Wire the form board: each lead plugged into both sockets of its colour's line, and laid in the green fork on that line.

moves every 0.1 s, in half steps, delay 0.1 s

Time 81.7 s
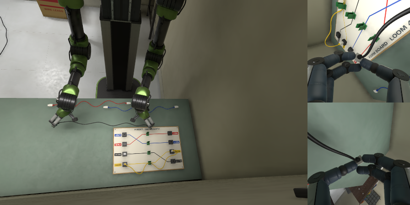C563 R413762330447571455473435429002t500489628i512514631m488502627e437720429 L548762334551573454463567564001t500511628i512486631m488499627e544720433

R571488443491516475500 L580492397513500508500i500511494m500499500
R573496442495516474500 L578496395516500512500t500494496i500512493m500500499
R575500442501516476500t500506497i500489494m500499500 L578498395514500514500t500492495i500513492m500502498
R575502442505518477500t500505498i500490494 L578500395508502517500t500490494i500515491m500503498
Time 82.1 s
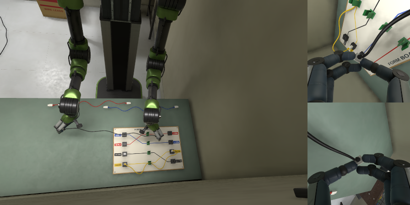C563 R426761319453577456456437436002t500489628i512514631m488502627e438719418 L562761316547579460460560570001t500511628i512486631m488499627e546714412

R575502442503518477500t500507497i500489494 L578500397500502518500t500489493i500516490m500504498
R573502442499518476500t500509496i500487493m500498499 L576500398492504519500t500488492i500517489m500505497
R568502447495518474500t500510494i500486492m500497498 L573500404486504518500t500487491i500518488
R562500452491516477500t500511493i500484490m500496497 L566500413484504516500i500519488m500505497
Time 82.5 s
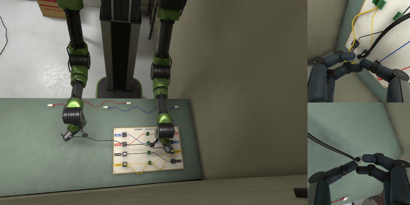C563 R438762310459582461443443441001t500490628i512515631m488500627e441715407 L574761299539582458455556569000t500510628i512485631m488502626e552705396

R552500461491514479500t500513492i500483489m500495497 L554500431486502514500t500486492
R539500471492510485500i500482488 L540498447489502509500
R524500483495506489500t500514491i500481488m500495497 L524498469493500507500
R511500493t500511494i500483490m500498499 Lt500488493i500519489m500503498
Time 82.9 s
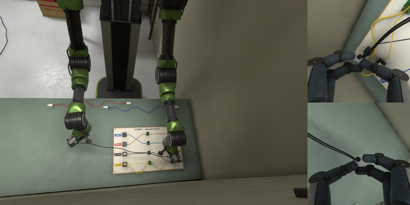C563 R445762304464584460434447447000t500490628i512515631m488499626e442714403 L582762288533582453452558566000t500510628i512485631m488502626e557699389

Rt500507497i500486492m500501501 Lt500492496i500516491m500501500
Rt500504499i500488493m500502502 L500498502498500500500t500496499i500513493m500498502
Rm500502501 L500498502m500498501
Rt500505498
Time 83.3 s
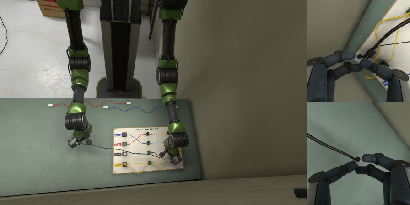C563 R446762304465585460433447448001t500489629i512515631m488500627e442714403 L582762288532582452452558566001t500511629i512486631m488501627e558699388

hold
hold
R498498502 L498496502
hold
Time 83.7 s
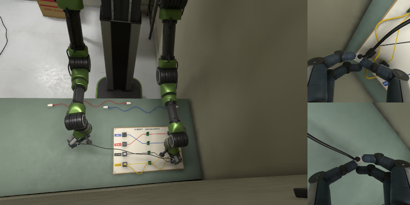C563 R446762304465585460433447448002t500489629i512514631m488501627e442714403 L582762288532581452452558566001t500511630i512486631m488500627e558699388

L498496502
hold
hold
B500504500
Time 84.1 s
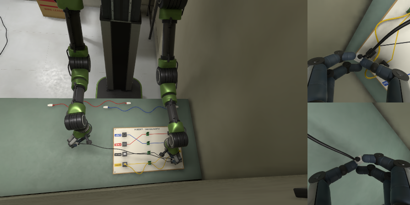C563 R446762304465585460433447448002t500489629i512514631m488501627e442714403 L582762288532581452452558566001t500511630i512486631m488500627e558699388

B500514501
R500498502 B500530501
B500544502
B499553503
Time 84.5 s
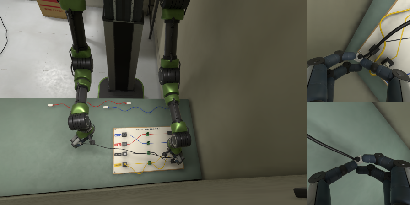C563 R455762304466585460433448448002t500489629i512514631m488501627e452714403 L591761289533581452452558565001t500512630i512486631m488500627e568699389

B499556503
B499554503
B500545502
B500531502
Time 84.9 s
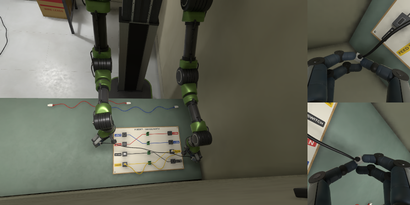C563 R478762306465584459434447447002t500489629i512514631m488501627e470714405 L615762292532582452451558565001t500512630i512486631m488500627e586699392

B500515501
hold
hold
hold
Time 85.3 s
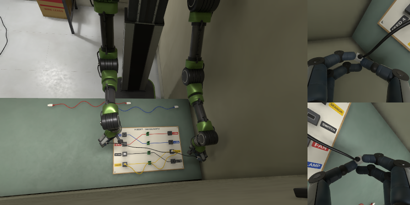C563 R483762306466585459433448447002t500489629i512514631m488501627e478714405 L619761292533581452451558565002t500512630i512486631m488500627e594699393

hold
L508500503
hold
hold
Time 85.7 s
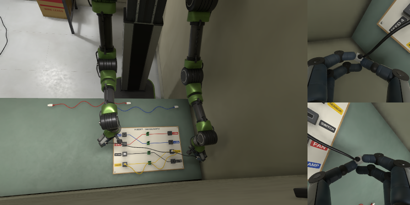C563 R483762307466585459434447447002t500489629i512514631m488501627e478714405 L620762292533581452451558565002t500512630i512486631m488500627e594699393

hold
hold
R498502502 L498500502
R500512502e501512496 L500512502e501510496
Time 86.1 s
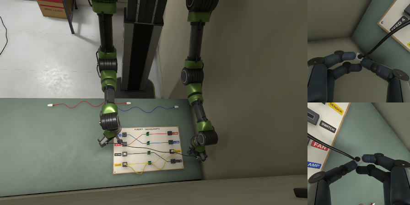C563 R483762307466585459434447447002t500489629i512514631m488501627e478714405 L620761292533581452451558565002t500512630i512486631m488500627e594699393

R500526502e501526496 L500526502e501524496
R500536502e501538496 L500536502e501536496
R500532502e499534496 L500532502e501532496
hold
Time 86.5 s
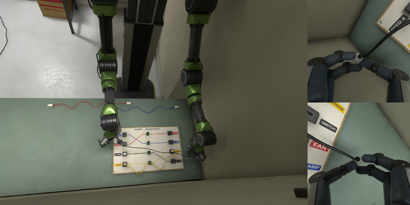C563 R483767307466585459434447447002t500489629i512514631m488501627e478718405 L620766292533581452451558565002t500512630i512486631m488500627e594704393

hold
R498500502 L499500504
hold
hold
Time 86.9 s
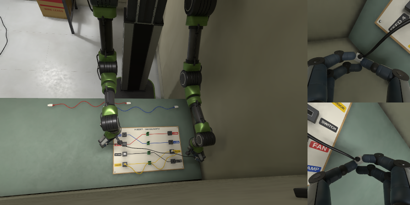C563 R483768307466585459434447447002t500489629i512514631m488501627e478720405 L620767292533581452451558565002t500512630i512486631m488500627e594705393

hold
R496522502 L500522500
R494544503 L502546500
R490566503 L502570502
R488574502 L502578502
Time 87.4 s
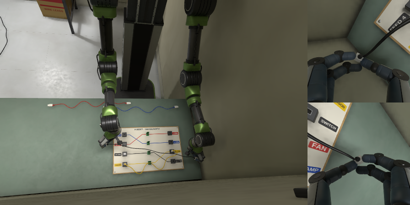C563 R483772307466585459433447447002t500489629i512514631m488501627e478720406 L620772292533581452451558565002t500512630i512486631m488500627e594704391

R490568503 L500570502t500493497i500513492
R492556503t500507496i500486491m500499499 L500558502t500491496i500514491m500502499
R496546502500500500500t500509495i500485490m500497498 L499548504t500490494i500516490m500503498
R498540502t500511494i500484490m500496498 L501540504t500488493i500517489m500504498
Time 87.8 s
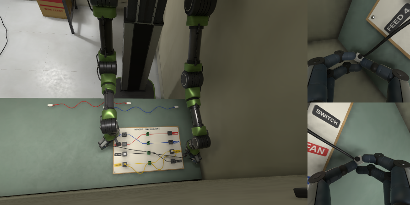C563 R482782307465585459434447447001t500489629i512514631m488501627e478720406 L620783292533581452451558565001t500511630i512486631m488500627e595701388

R498528502t500512493i500483489m500496498 L501528504t500487492i500518488m500504497
R500516502t500513492i500481488m500496497 L501514504500500502500t500486490i500519486m500505496
R508502501498504496500t500514492i500481487m500495497 L498500500499496504500t500486491
R520494501495508493500i500480487 L494494499495490509500i500520486
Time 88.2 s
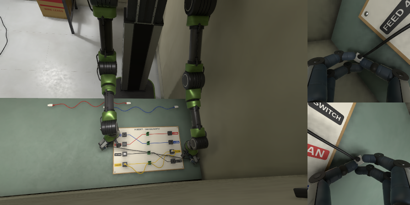C563 R482787307465585460434447447000t500490629i512515631m488499626e478720405 L620788292533582452451558565000t500511629i512486631m488502626e595699386

R536488499490512487500 L493490495490484513500t500486492m500505497
R550484498488514483500t500512493i500481488m500497498 L493490493486478518500t500489494i500518488m500502498
R558482497485516480500t500508496i500483489m500500499 L493490493485476522500t500493497i500515490m500500501
R562482496485518480500t500504499i500486491m500502501 L493490491483472524500t500495499i500514491m500498501
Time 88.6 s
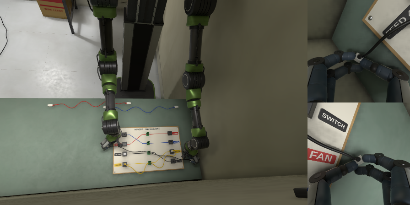C563 R487786306468585458427449454000t500490629i512515631m488498626e479720407 L619787291532581451441557557000t500511629i512486631m488502626e596700388

R554484495483520478500m500502501 L487490492481472525500
R544486494481520478500 L481490490477468525500
R531488494481520478500 L474488489477468525500
R524490495481518478500 L468486488475466525500
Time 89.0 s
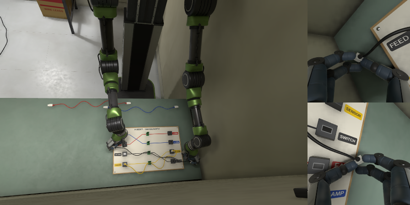C563 R496783305473584453417455467001t500489630i512514631m488500627e479721410 L617786289529580448426553541002t500512630i512486631m488501627e596704392

R519490494481520478500 L466486488475466527500
R519492494483520478500 L464486488475466527500
R519492494483520478500 L466484488477466529500t500493497
R519492492483520476500 L465486490480466531500
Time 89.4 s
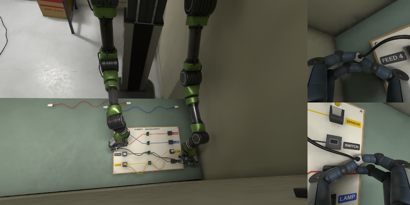C563 R499782304477583449410461478001t500489630i512514631m488500627e479722413 L613784287528578443414547521002t500512630i512486631m488500627e595707396

R517492492483520476500 L465486492480466533500
R517492492483520476500 L463486495480466533500
R519490492483522476500 L459484497478466531500
R523488491481524474500 L454486502477466529500
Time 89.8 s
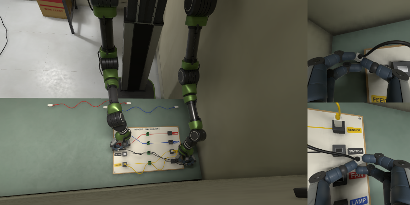C563 R503781302481580443404473494001t500489630i512514631m488500627e478724417 L607782285526576440405530497001t500512630i512486631m488500627e593712402

R527488489478524472500 L448486507477466527500
R527490491476526471500 L445486513477466527500t500491494i500510496
R525492489479522474500 L451488514481470523500
R519492492483518480500 L459492513484478520500
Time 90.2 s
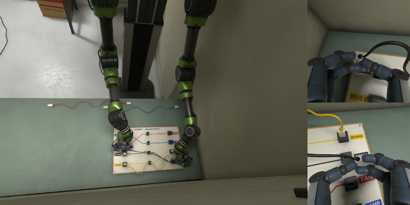C563 R507779300485576437401488509002t500489630i512514631m488500627e478724421 L599780285526572436404514476001t500511630i512486632m488500627e589717410

R512494497490512487500 L475494509489486511500
R506496499
hold
hold
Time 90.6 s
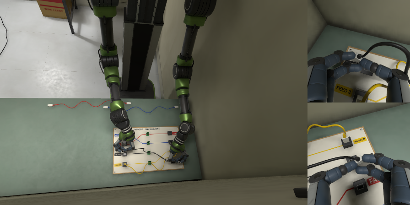C563 R509779299486573434401496516002t500489630i512514631m488500627e478725422 L595779286527571434405506468000t500510629i512485632m488500627e587718412

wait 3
R500498502
R502498502
hold
hold
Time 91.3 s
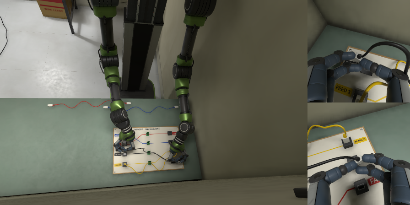C563 R509779299486573433401496516002t500489630i512514631m488500627e478725422 L595779286527570434405506468000t500510629i512485632m488500627e587718413

hold
hold
R504496499495504495500 L491496505497494506500
R508496497493508491500 L481494506493490511500
R513494494490514485500 L469492510490484515500
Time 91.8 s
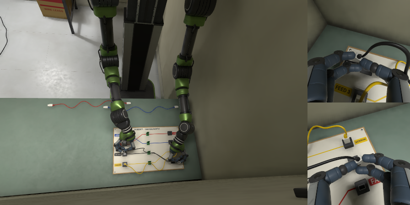C563 R510778298486573433402498518002t500489630i512514631m488500627e478725422 L594779287527570434406503466000t500510629i512485632m488500627e587719414

R517494494488516481500 L463492513488480520500
R517492494488516481500 L465492512488482518500
R513494494488512485500 L473494511490484515500
R510496497493508491500 L483496508493490511500
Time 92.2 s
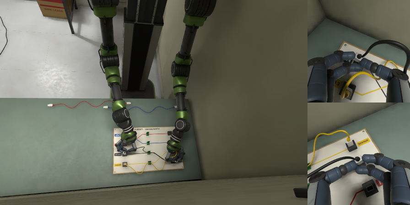C563 R512777297487570429404509526002t500489630i512514631m488500627e478725423 L588778288526569432410492457000t500510629i512485632m488500627e585720418

hold
hold
L498498502
hold
hold
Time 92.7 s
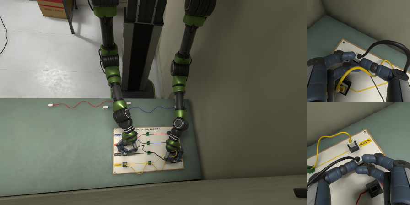C563 R513777296487569428404511528002t500489630i512514631m488500627e479725423 L587777288526569432411489455000t500510629i512485632m488500627e584721419

R498504502500498500500 L498504502499500496500
R499510504 L496510502499498494500
R499514504 L496514502
R500512502500498500500 L496512502
R500512502 L498510502
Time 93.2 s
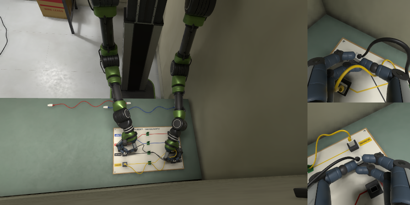C563 R513779297488569428404511527002t500489630i512514631m488500627e479725423 L587779289528568432412491454000t500510629i512485632m488500627e584721418

R500508502 L498508502
R500506502500500498500 L498506500499500504500
R502502502501500492500 L498502500499500508500
R502502502502500488500 L498502500498500512500
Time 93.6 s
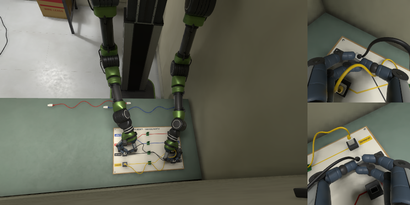C563 R513781297489569428404512526002t500489630i512514631m488500627e479725422 L587781288527568432412489454000t500510629i512485632m488500627e584720418

R502502502502500484500 L498502502498500514500
R498506502502500482500 L500506502498500516500t500491495i500512495m500501500
R496506502502500482500 L502508502498500518500t500490493i500513493m500502499
Rt500507497 Lt500488492i500515492m500504498
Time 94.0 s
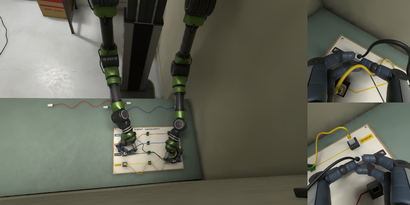C563 R513781297495570429406520527002t500489630i512514631m488500627e478725422 L587781288522569431413482454000t500510629i512485632m488500627e585720418

R498506502t500512492i500488495m500498499 L500506502t500487491i500516491m500505497
Rt500513490i500487494m500497498 Lt500486490i500518491m500505497
Rt500514490i500485493m500496497 Lt500485489i500519490m500506496
Rt500514490i500483492m500495497
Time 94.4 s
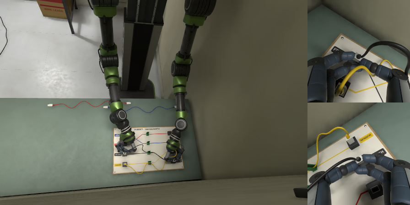C563 R513781297497571429406523527000t500491628i512515632m488499627e478725422 L587781288520569431414479454000t500509628i512484632m488502627e585720417

Rt500515489i500482491m500494497
R500506500 L498508502
R500508500 L498510500
R502512500i500481490 L496514501502500502500
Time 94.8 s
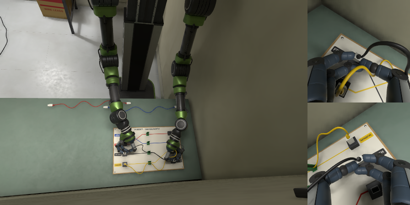C563 R513781297497571429406523527000t500491628i512516632m488498626e478725422 L587781288520569431414479454000t500509628i512484632m488502626e585720417

R502516500504500499500 L496518501504500501500
R504518498508500499500 L494520499508500501500
R504520498514500500500 L496522497512502502500
R506520497518498502500 L494520497519502504500
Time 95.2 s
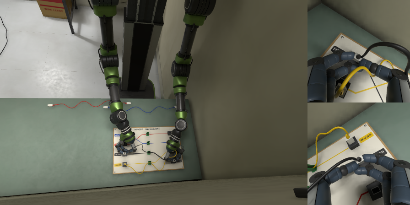C563 R513782296497572431407523527000t500491627i512516632m488498626e478724420 L587782288520571432414479453000t500508627i512484632m488502626e585719415

R506518501522498501500 L492518501523502503500
R504518503525498503500 L492518503527500503500
R503516506527500503500 L495518507529500502500
R501516506525500503500 L497518506525500503500
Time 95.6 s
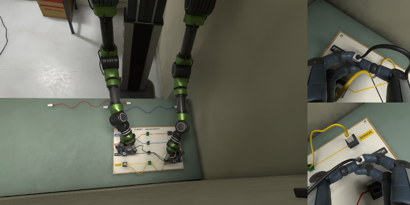C563 R514783296496579439406518529000t500492626i512517632m488497626e479723417 L587783288519579441414484452000t500508626i512483632m488503626e586718411

R498514502 L499516506
L498516502
R500514500
R502508502 L496508501
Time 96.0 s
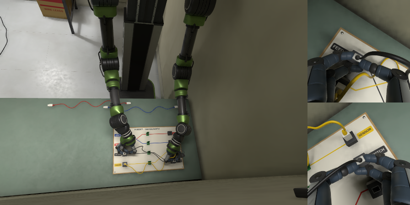C563 R514784296496583445406515530000t500492626i512517632m488497626e479723414 L587784288518582446414486451000t500508626i512483632m488503625e586717410

R504508503 L494508501
L494508503
R501508506 L495508505
L497510504
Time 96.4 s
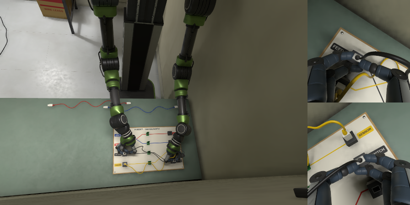C563 R514784296496583445406515530000t500493626i512517632m488497626e479723414 L587784288518582446414486451000t500507626i512483633m488502625e586717409

hold
R499506504 L499506504
R499500504 L499502504
R499496504 L499496504
R499490506 L499492504
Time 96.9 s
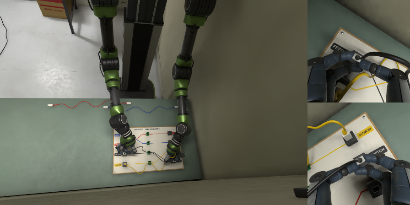C563 R514784296496583445406515530000t500492626i512517632m488497626e479723415 L587784288518583446414487451000t500507626i512483633m488502625e586717410

R499488506 L499488504
Rt500511494i500483491m500498499 Lt500488492i500520490m500504498
L499490504t500491494i500517491m500502499
Rt500513492i500481490m500497498 Lt500489493i500519490m500503499
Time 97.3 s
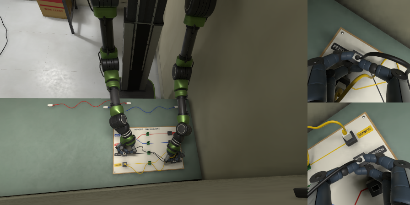C563 R514783297496584446406515530000t500492627i512516633m488498626e479723415 L587783288518583447414487451000t500507626i512483633m488502626e586717411

Rt500514489i500480488m500495496 Lt500487491i500520489m500504497
Ri500479488 Li500521488m500505496
Ri500481489 Li500519489
Rt500508494i500485491m500501499 Lt500493494i500515491m500499499
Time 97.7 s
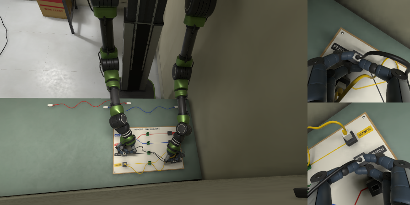C563 R514783297496584446406515530000t500493627i512517633m488498627e479723416 L587783288517583447414487451000t500508627i512483633m488502626e586718411

R496492502t500496499i500495495m500513502 L501492504t500504500i500505495m500487503
Rt500487502i500502497m500515503 Lt500512502i500498497m500485503
R494494503t500486502i500504497m500519504 L503494506t500513502i500496497m500481504
Rt500488502 Lt500511502i500496498
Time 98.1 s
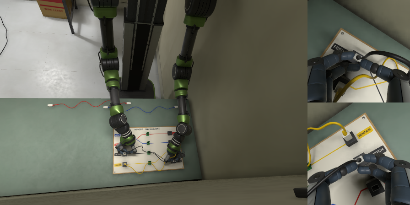C563 R513782296496583445406515530011t500485628i512517631m488510629e479723416 L587782288518583446414486451011t500515628i512483631m488491629e586717411

R497502504t500496501 L502502504t500505501
R495498509 L501494504t500501500i500499500
R492490517 L501484506t500499500
R477482527t500501500 L500466514i500500501
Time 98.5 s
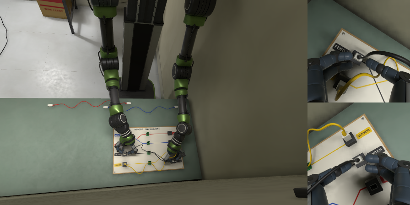C563 R513782297496584445406515530025t500478630i512520630m488520631e479723417 L587782289518583447414486451025t500522629i512480630m488481631e586718411

R460474533 L500446518
R435468530 L503426520
R419462528 L509414523
R424446534 L521412542
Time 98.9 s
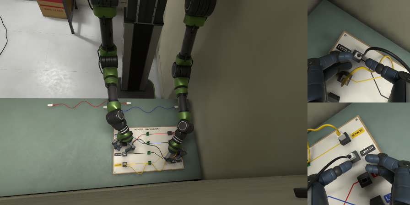C563 R506778302496584445406515530024t500479630i512520630m488520631e476725423 L588774291517583447414486451024t500521629i512480631m488480631e586720416

R440428548 L536414562
R465418559 L544426577
R482416563 L547436581
R493428555 L541450569
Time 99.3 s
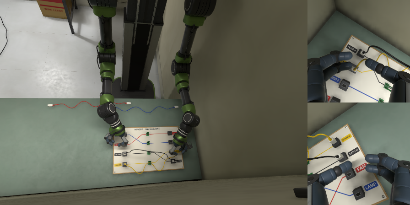C563 R497769307496584445406516530024t500479630i512520630m488520631e474726430 L592762298517583447414486451024t500521629i512480631m488480631e586722423

R497444543 L533464554
R499466526 L520478534
hold
hold
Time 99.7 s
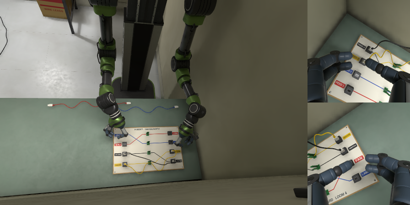C563 R496759315496584445406515530024t500479630i512520630m488520631e473727436 L598755308517583446414486451024t500521629i512480631m488480631e587724431

hold
hold
hold
hold
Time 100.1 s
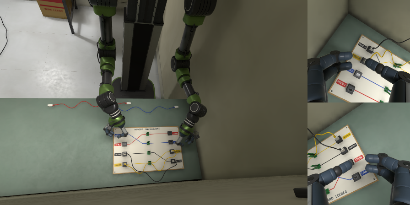C563 R496759315496584445406515530024t500479630i512520630m488520631e473727436 L598755309518583447414487451024t500521629i512480631m488480631e587724431

hold
hold
hold
hold
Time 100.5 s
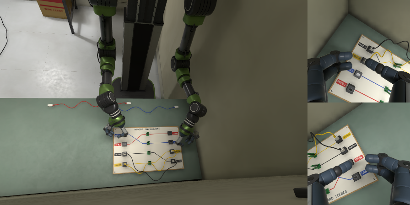C563 R496759315496584445406515530024t500479630i512520630m488520631e473727436 L598755309518583447414487451024t500521629i512480631m488480631e587724431

hold
hold
hold
hold
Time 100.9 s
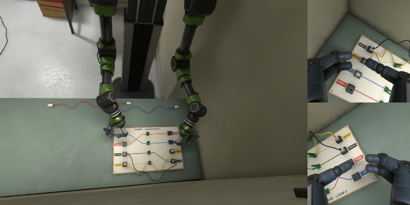C563 R496759315496584445406515530024t500479630i512520630m488520631e473727436 L598755309518583447414487451024t500521629i512480631m488480631e587724431

hold
hold
hold
R501532476498502498500 L478520471498500502500
R502566451496502499500 L458542439496500502500
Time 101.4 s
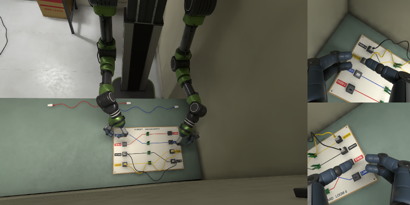C563 R496759315496584445406515531024t500479630i512520630m488520631e473727436 L598755308517583447414486451024t500521629i512480631m488480631e587724430

R501598429494502499500 L440560411
R501604425494502499500 L438564405494500503500
R499576446 L453546429
R500542472
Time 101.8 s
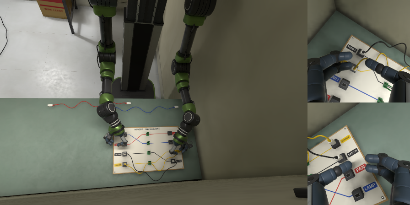C563 R497775303496582443407517531024t500479630i512520630m488520631e474726427 L589765294516582445414484451024t500521629i512480631m488480631e586721420

L489506489
hold
hold
hold
